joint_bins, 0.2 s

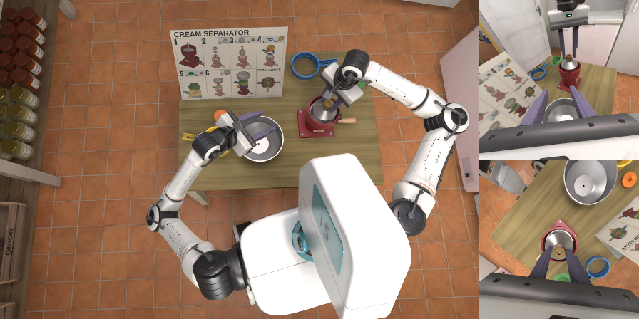R joints 85 51 -74 102 -91 103 -61, 461 -255 948, 0 0 -100, 93 36 0, 38. L joints 40 28 -34 122 -112 75 -9, 445 -20 988, 27 -78 -57, -95 -33 0, 56. Torso joints 331. Base. Camera 123 156 1979, 22 -6 -97, -28 -96 0

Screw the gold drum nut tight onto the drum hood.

128 128 129 128 128 128 98 0 128 128 128 128 128 128 128 111 128 128 128 128
